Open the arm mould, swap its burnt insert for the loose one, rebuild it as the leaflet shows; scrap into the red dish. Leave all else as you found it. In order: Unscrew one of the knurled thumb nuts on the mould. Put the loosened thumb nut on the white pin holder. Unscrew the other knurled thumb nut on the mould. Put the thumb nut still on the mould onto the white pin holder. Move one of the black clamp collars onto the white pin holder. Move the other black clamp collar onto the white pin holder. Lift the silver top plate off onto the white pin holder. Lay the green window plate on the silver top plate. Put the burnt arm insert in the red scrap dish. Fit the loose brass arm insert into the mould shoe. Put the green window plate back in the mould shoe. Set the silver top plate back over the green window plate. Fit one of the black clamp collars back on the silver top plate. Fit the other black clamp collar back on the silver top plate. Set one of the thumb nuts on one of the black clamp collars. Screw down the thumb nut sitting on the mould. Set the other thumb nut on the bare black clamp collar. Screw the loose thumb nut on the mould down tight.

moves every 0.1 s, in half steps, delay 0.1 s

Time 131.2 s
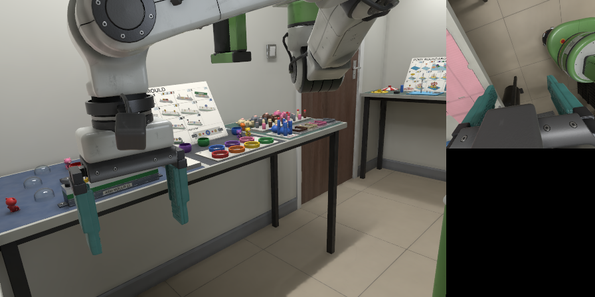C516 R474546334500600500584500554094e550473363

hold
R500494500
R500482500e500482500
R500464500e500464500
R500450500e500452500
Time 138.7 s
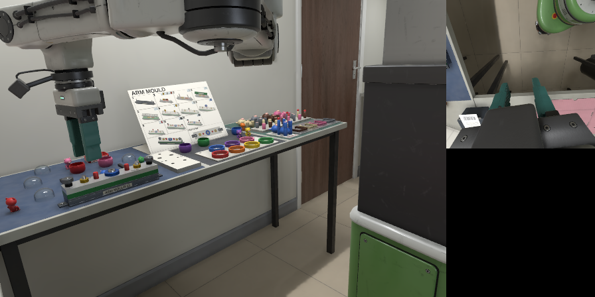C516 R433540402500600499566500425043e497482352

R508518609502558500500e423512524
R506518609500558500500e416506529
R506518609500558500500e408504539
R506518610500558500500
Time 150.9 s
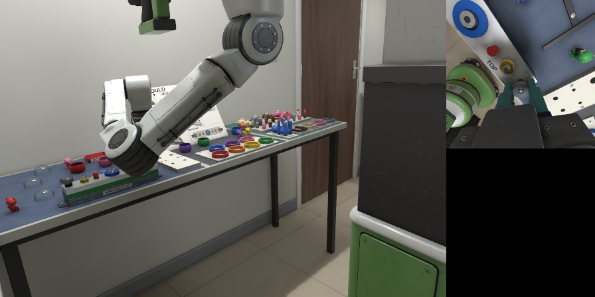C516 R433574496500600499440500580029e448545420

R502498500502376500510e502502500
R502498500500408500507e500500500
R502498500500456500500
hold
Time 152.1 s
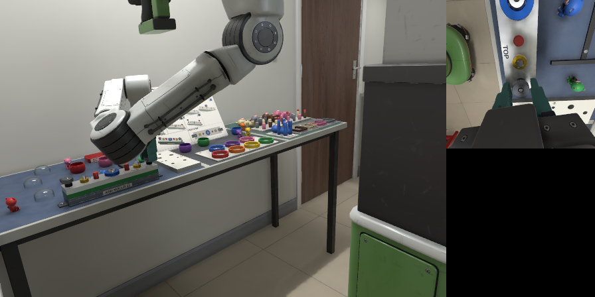C516 R434574496500600500451500587036e441532416

R500498498500624500500
R498498498500624500500
R500500500500624500500e483456495
R500500500500624500500
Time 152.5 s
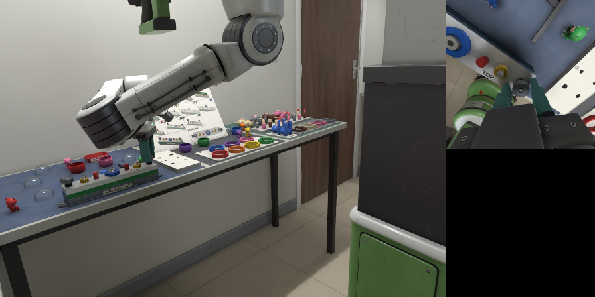C516 R434574496500600500538500593036e437523414

R500498500500624500500
R500498500500622500500e486460498
R500498500500622500500
R500500500500624500500
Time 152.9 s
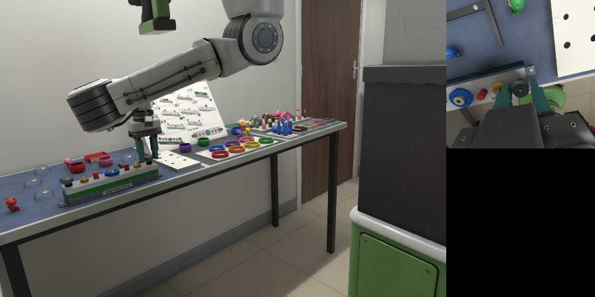C516 R434574496500600500592500539036e434515413

R500500500500622500500
R500500500500620500500
R500498500500620500500
R500498500500622500500
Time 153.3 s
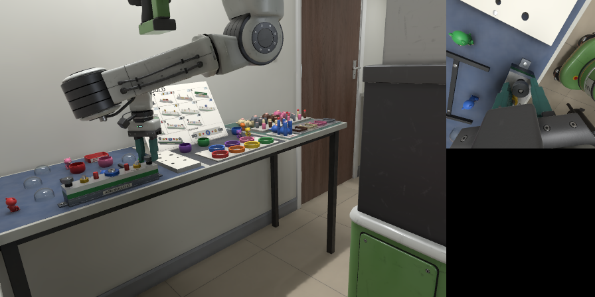C516 R434574496500600500583500444036e432509414

R500498500500622500500
R500500500500624500500
R500500498500624500500
R500500498500624500500e494470501
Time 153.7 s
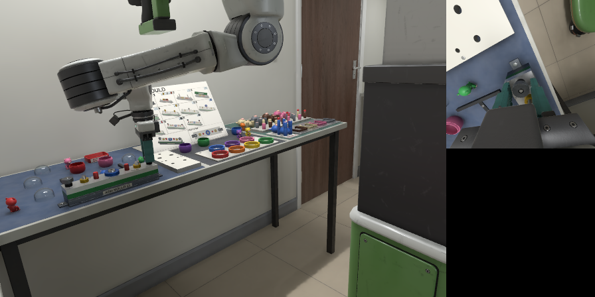C516 R434574496500600500519500402036e431505414

R500500500500622500500e498492500
R500498500500618500500e502508498
R500498500500618500500
R500498500500618500464
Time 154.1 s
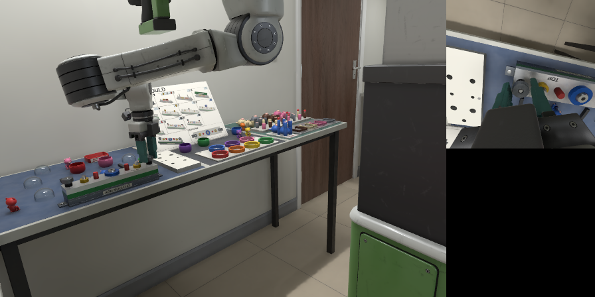C516 R434574496500600500437500422036e431503414

R500500500500588500500e500500500
R500500500500542500500
hold
hold
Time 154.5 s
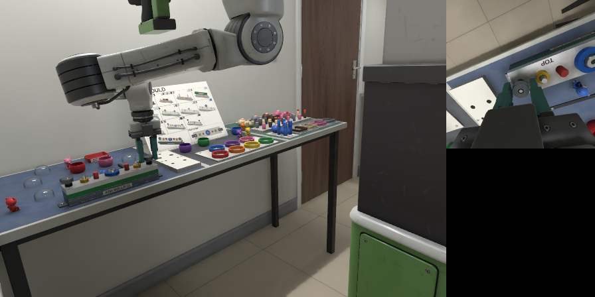C516 R434574496500600500412500453030e431503414

hold
hold
R500498500500468500500
R500498500500420500500
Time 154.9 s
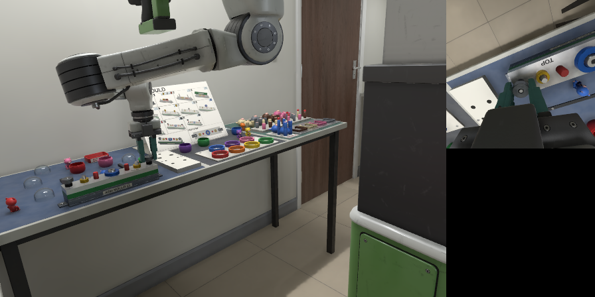C516 R434574496500600500416500446029e431504414

R500498500500388500500
R500498500500378500500e507528495
R500498500500376500500
R500498500500376500500e507526493
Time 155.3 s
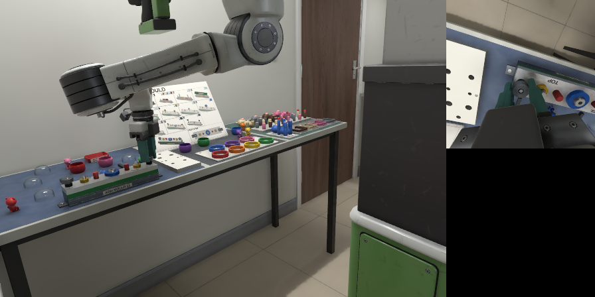C516 R434574496500600500485500401029e432510414

R500498500500376500500
R500498500500376500500
R500498500500376500500
R500498498500376500500e512534498
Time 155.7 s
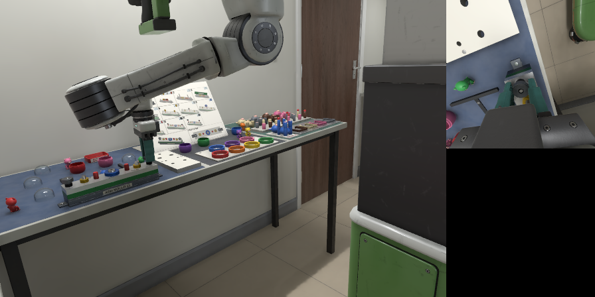C516 R434574496500600500576500435029e434517414

R500498498500376500500
R500498498500376500500
R500498498500376500500e514536502
R500498498500376500500
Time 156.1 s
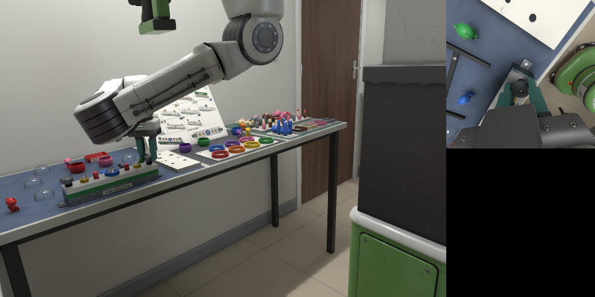C516 R434574496500600500600500508029e437525414

R500498498500376500500
R500498498500376500500
R500498498500378500500e520542512
R500498498500378500500
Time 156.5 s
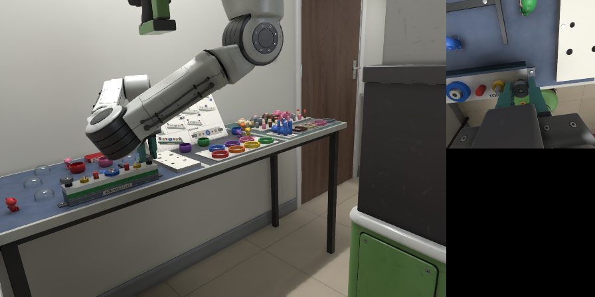C516 R433574496500600500556500583029e442534416

R500498498500376500500
R500498498500376500500e525544518
R500498498500376500500e523538518
R500498498500376500500e516524513
